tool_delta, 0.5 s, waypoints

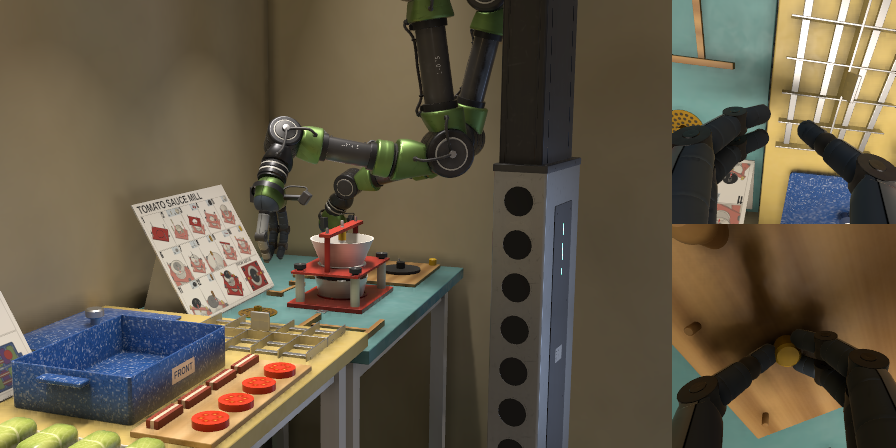R -3 507 2463, 5 100 -4, 76 -7 -65, 10, tips 0 -14 144, 12 14 146, -12 14 146. L -131 343 1765, 0 100 0, -32 0 -95, 23, tips 0 20 145, 12 -20 146, -12 -20 146. Base. Camera 536, 0 16 99, 100 0 0

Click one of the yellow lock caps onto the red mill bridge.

R495506471500500500490t500514494i500488495m500490496 L500500500500500500499t500500500i500499500m500500500 B500500500
